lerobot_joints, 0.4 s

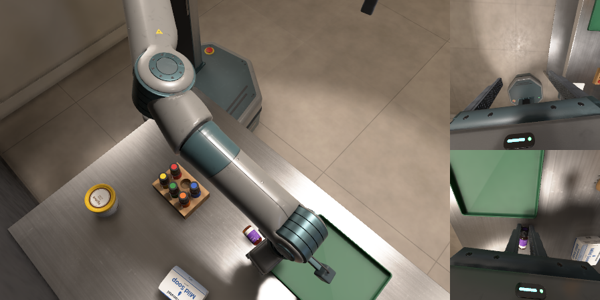R joints 87 49 -103 41 -78 88 9, 660 -607 16, -16 6 -98, -30 -96 -1, 21. L joints 114 3 -91 75 113 -96 73, 598 -79 324, 0 0 -100, 0 -100 0, 128. Torso joints 609. Camera 696 -818 841, -27 40 -88, 83 56 0
{"right_j1.pos": 86.7, "right_j2.pos": 48.8, "right_j3.pos": -103.1, "right_j4.pos": 41.4, "right_j5.pos": -77.8, "right_j6.pos": 87.6, "right_j7.pos": 8.8, "right_grip.pos": 16, "left_j1.pos": 113.9, "left_j2.pos": 3.5, "left_j3.pos": -91.5, "left_j4.pos": 75.0, "left_j5.pos": 113.0, "left_j6.pos": -96.0, "left_j7.pos": 72.6, "left_grip.pos": 100, "t1.pos": 608.9}

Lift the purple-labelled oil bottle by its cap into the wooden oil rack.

{"right_j1.pos": 88.9, "right_j2.pos": 51.2, "right_j3.pos": -103.6, "right_j4.pos": 47.3, "right_j5.pos": -79.5, "right_j6.pos": 86.8, "right_j7.pos": 13.3, "right_grip.pos": 0, "left_j1.pos": 113.9, "left_j2.pos": 3.5, "left_j3.pos": -91.5, "left_j4.pos": 75.1, "left_j5.pos": 113.0, "left_j6.pos": -96.0, "left_j7.pos": 72.7, "left_grip.pos": 100, "t1.pos": 608.9}
